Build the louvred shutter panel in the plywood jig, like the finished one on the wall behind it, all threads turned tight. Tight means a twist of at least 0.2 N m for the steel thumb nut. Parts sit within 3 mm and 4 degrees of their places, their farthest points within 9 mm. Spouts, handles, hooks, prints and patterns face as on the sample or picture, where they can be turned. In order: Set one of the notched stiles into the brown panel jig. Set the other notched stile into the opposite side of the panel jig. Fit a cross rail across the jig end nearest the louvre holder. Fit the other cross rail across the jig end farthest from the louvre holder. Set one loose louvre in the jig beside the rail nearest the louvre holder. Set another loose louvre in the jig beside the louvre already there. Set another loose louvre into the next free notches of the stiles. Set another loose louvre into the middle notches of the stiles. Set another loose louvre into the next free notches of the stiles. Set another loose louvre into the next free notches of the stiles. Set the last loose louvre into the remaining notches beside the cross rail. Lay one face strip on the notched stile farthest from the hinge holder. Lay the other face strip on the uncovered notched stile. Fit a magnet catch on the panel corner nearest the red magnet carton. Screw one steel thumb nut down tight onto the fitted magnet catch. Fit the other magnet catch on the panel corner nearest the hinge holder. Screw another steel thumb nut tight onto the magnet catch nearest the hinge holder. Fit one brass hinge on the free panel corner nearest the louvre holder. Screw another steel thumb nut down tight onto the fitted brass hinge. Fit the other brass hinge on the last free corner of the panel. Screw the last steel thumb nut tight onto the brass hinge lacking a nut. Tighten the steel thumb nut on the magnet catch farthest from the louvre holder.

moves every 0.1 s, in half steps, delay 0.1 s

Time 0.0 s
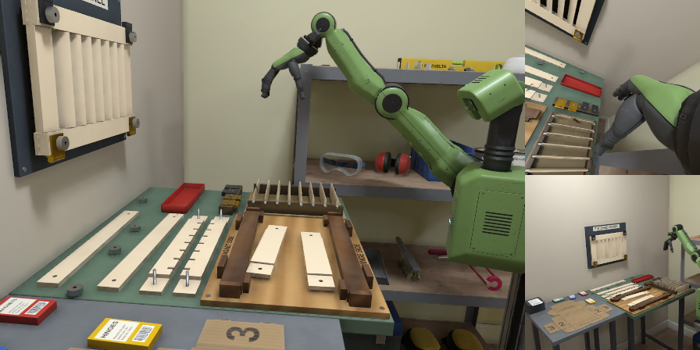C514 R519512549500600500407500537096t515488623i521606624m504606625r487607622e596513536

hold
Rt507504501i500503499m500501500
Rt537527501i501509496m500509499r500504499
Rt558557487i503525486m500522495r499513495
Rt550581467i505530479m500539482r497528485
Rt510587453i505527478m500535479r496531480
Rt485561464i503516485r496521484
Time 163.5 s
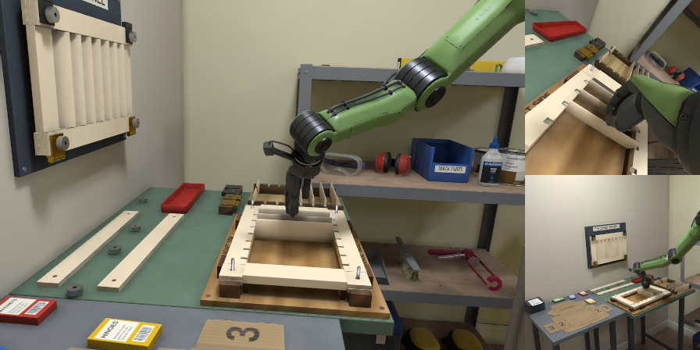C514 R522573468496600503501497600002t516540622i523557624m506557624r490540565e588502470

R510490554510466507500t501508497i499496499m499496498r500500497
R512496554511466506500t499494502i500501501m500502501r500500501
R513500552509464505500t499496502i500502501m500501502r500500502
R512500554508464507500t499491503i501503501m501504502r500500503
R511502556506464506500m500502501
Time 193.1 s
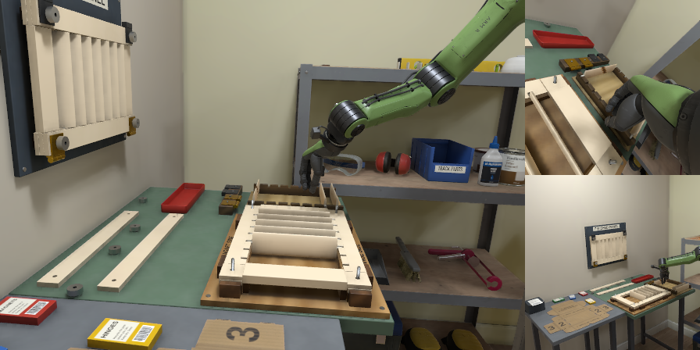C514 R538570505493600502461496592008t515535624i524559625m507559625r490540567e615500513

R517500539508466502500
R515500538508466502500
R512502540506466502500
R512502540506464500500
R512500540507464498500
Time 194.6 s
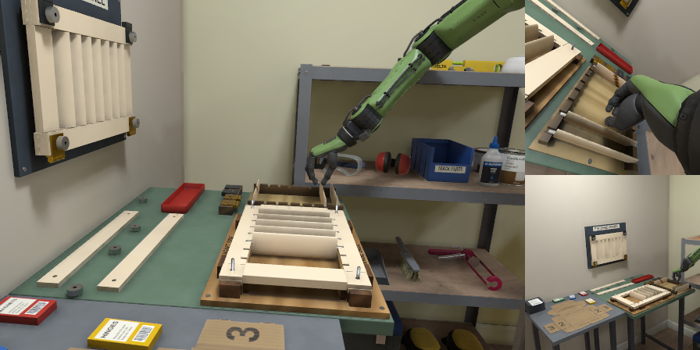C514 R550574538494600504401494516008t515535624i524559625m507559625r490540567e625474546

R511508510494490498500
hold
hold
hold
hold
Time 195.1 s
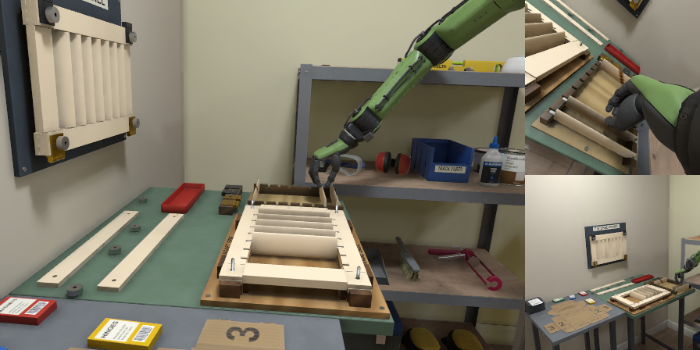C514 R553576541496600500400496507008t515535624i524559625m507559625r490540567e626474546

R503512497
R506526496501500503500
R503526497
R501518498
R500510500
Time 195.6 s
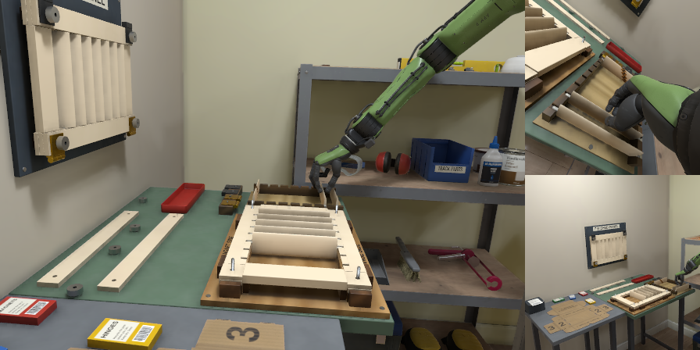C514 R553581540495600500400495507008t515535624i524559625m507559625r490540567e628479544

R500504500
hold
hold
Rt500504500i500497500m500496500
Rt500505500i500496500m500495500
Rt500505500i500496500m500495500
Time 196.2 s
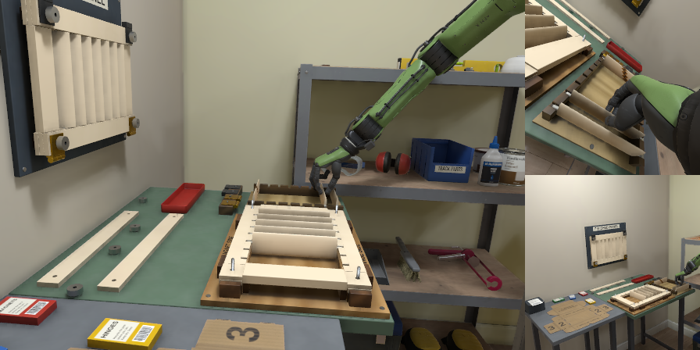C514 R553582540495600501400495507005t515537624i524557625m507557625r490540567e629480543

Rt500500499i500495500m499500500
Rt501508497i499497499m499497498r500500499
Rt502516494i498495497m499493496r500500497
Rt502522492i498492496m500491496
Rt502520492r500500497
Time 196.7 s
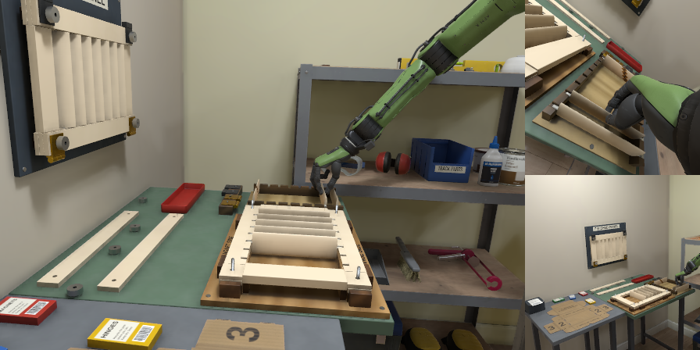C514 R553582540495600501400495507001t515539624i523555625m506555625r490540565e629480543

Rt502518493m500491496r500500497
Ri498491496m499490495r500500497
Rr500500497
R500498500
R500488500r500501497
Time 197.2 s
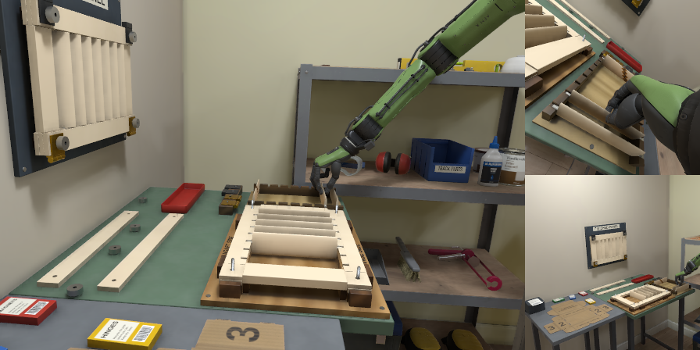C514 R553582540495600501400495507000t515540624i524555625m507555625r490540560e629480543

R500474500499500497500
R498460499499500496500
R498450499502502494500r500501498
R498444499502510494500
R498446499502520494500
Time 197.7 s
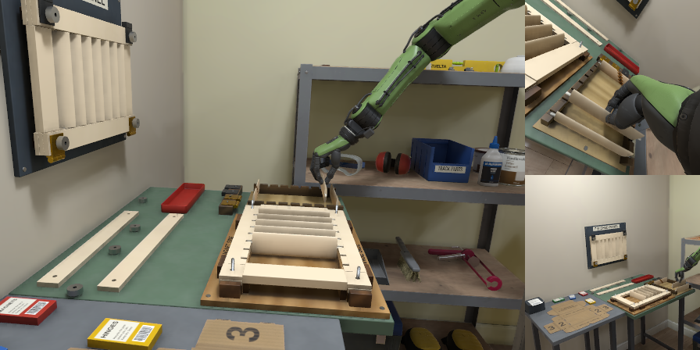C514 R553572541498600501400498509000t515540624i523555625m507555625r490542557e625470548

R501452498501526496500
R504458499501528498500
R504468499502524501500
R503478499501518503500
R503488499501510503500
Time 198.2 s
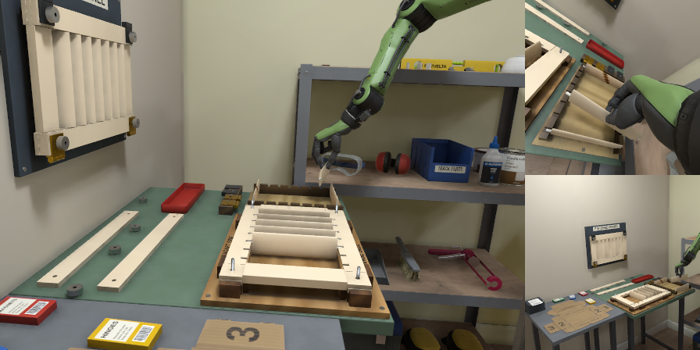C514 R553561540500600503405499531000t515540624i523555625m507555625r490542556e612451549

hold
hold
hold
B504500504
B515500515
B529501531
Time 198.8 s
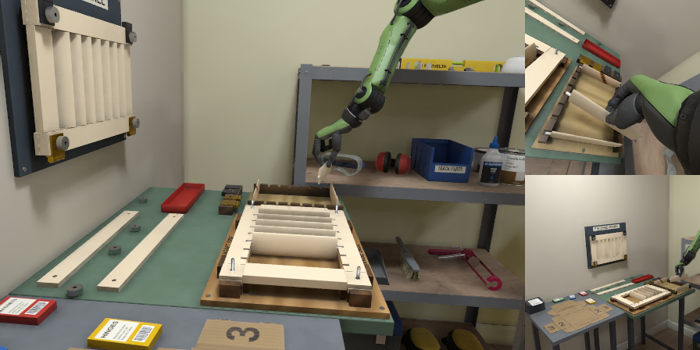C514 R553561540499600503406498533000t515540624i523555625m507555625r490542556e609449547

R492500491 B543502547
R490500486 B552503556
B557503559
B555503557
B548503550
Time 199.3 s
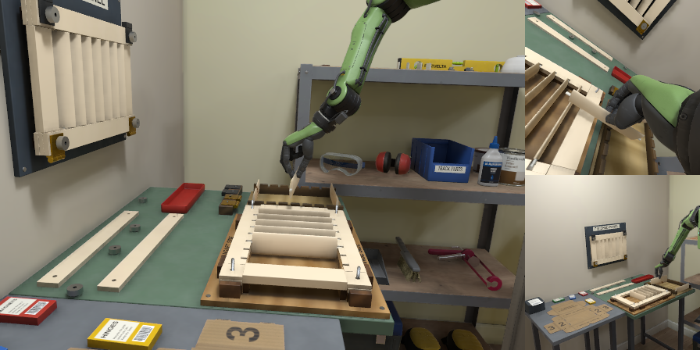C514 R524561498499600503402498517000t515540624i523555625m507555625r490542556e579449515

B537502539
Rt500518493i498492497r500501500 B523501523
B510501505
R503500509 B507501486
B513500467
